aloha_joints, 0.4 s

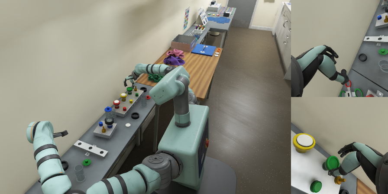R joints 89 80 -99 53 135 -45 -1, 627 -563 914, -1 0 -100, 100 -8 -1, 57, tips 13 4 105, 18 75 106, 3 71 105. L joints 89 83 -57 95 119 -79 32, 575 295 1076, 0 0 -100, -90 44 0, 29, tips 13 -11 91, 13 -68 92, 5 -36 62. Torso joints 194. Base. Camera -52 687 1764, 33 -76 -56, -91 -40 2
[1.551, 1.455, -0.993, 1.664, 2.071, -1.385, 0.561, 0.36, 0.013, -0.011, 0.091, 0.013, -0.068, 0.092, 0.005, -0.036, 0.062, 1.554, 1.399, -1.725, 0.920, 2.355, -0.789, -0.025, 0.70, 0.013, 0.004, 0.105, 0.018, 0.075, 0.106, 0.003, 0.071, 0.105, 0.194, 0.000, 0.000, 0.000]

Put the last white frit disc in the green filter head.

[1.551, 1.455, -0.993, 1.664, 2.071, -1.385, 0.561, 0.35, 0.013, -0.010, 0.091, 0.013, -0.068, 0.092, 0.005, -0.036, 0.062, 1.554, 1.399, -1.725, 0.920, 2.355, -0.789, -0.025, 0.74, 0.013, -0.011, 0.104, 0.012, 0.089, 0.104, 0.005, 0.036, 0.066, 0.194, 0.000, 0.000, 0.000]
